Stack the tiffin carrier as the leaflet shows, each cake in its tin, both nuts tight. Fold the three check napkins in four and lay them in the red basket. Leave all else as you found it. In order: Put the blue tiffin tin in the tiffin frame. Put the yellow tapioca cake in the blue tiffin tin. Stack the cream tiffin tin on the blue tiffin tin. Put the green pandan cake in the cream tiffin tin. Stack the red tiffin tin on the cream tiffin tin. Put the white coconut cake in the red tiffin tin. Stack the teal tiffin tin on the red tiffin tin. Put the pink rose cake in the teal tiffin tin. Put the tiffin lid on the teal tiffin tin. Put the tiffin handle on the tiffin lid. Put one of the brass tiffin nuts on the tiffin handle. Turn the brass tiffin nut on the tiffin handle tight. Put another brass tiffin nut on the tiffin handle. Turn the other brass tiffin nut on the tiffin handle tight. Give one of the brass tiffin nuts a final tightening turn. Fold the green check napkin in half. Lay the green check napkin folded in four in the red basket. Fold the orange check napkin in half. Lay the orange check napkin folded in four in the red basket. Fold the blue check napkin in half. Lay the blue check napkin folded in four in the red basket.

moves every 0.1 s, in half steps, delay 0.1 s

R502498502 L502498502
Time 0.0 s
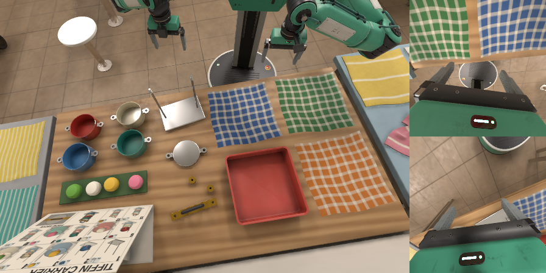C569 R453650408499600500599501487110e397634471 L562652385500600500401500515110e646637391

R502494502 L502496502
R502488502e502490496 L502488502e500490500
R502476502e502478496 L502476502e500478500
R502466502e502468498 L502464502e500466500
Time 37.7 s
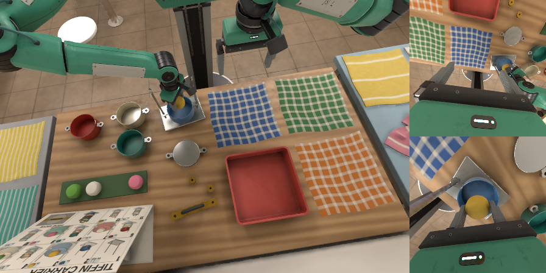C569 R460674352500600500463500407055e384571332 L518600334500600500401500486110e597584363

R498550502
R500534502
R500520502
R500508502
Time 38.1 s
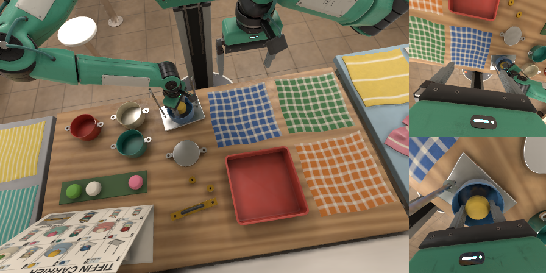C569 R460681352500600500463500407055e384578332 L518600334500600500401500486110e597584363

hold
hold
R500498502
R500502502
R500506502
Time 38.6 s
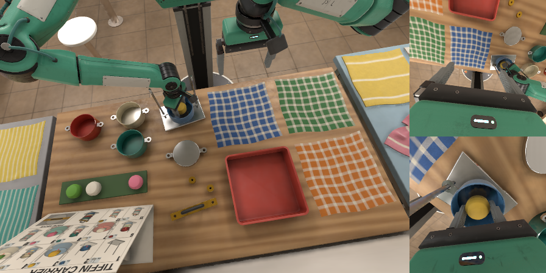C569 R460682351500600500463500407055e384578332 L518600334500600500401500486110e597584363

R500508502
R500508502
R500506502
R500506502
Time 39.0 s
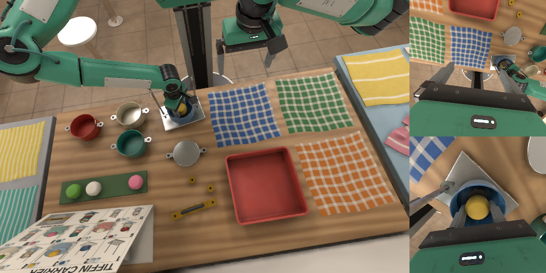C569 R460684351500600500464500407055e384580332 L518600334500600500401500486110e597584363

R500506502
R500506502
R500504502
R500504502
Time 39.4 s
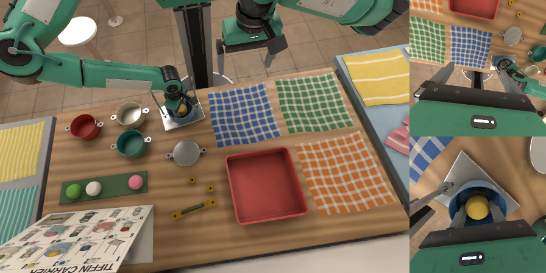C569 R460685351500600500463500407055e385581332 L518600334500600500401500486110e597584363

R500504502
R500504502
R500504502
hold
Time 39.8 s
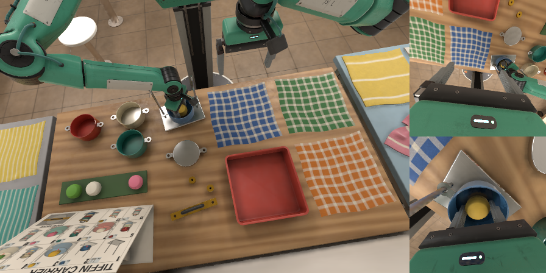C569 R460686351500600500463500407055e385582332 L518600334500600500401500486110e597584363

R500502502
R500502502e492512504
R500502502
hold
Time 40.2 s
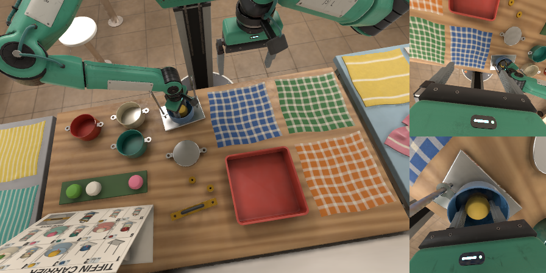C569 R460687352500600500464500407055e384584333 L518600334500600500401500486110e597584363

hold
hold
R500498502500500500508
hold
hold
